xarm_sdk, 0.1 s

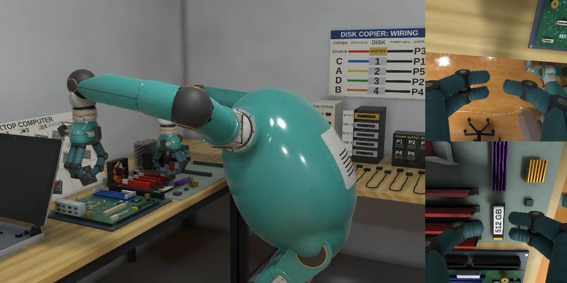R 387 6 57, 0 -1 -100, -100 3 0, 30, tips 0 -24 130, 12 23 131, -12 23 131. L 333 521 182, 0 -1 -100, -6 -100 1, 16, tips 0 17 129, 12 -16 131, -12 -16 131. Base. Camera -416 1470 500, 39 -90 -19, -92 -40 -1
right.set_servo_cartesian([386.6, 6.1, 57.1, 180.0, -0.8, -91.6])
right.set_gripper_position(203)
right.move_thumb(0.0, -24.1, 129.6)
right.move_index(11.5, 22.8, 130.7)
right.move_middle(-11.5, 23.5, 130.6)
left.set_servo_cartesian([332.6, 521.4, 181.9, 179.3, 0.0, -3.4])
left.set_gripper_position(108)
left.move_thumb(0.0, 17.2, 129.4)
left.move_index(11.5, -15.7, 130.9)
left.move_middle(-11.5, -16.3, 130.9)
base.move(0.0, 0.0, 0.0)

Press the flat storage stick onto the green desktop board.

right.set_servo_cartesian([388.0, 43.3, 41.1, 180.4, -0.2, -94.6])
right.set_gripper_position(202)
right.move_thumb(0.0, -24.7, 129.4)
right.move_index(11.5, 23.0, 130.4)
right.move_middle(-11.5, 24.1, 130.7)
left.set_servo_cartesian([325.0, 557.2, 195.9, 179.8, 0.0, -5.4])
left.move_thumb(0.0, 17.7, 130.1)
left.move_index(11.5, -15.3, 131.2)
left.move_middle(-11.5, -16.4, 131.1)
base.move(0.1, 0.1, 0.0)
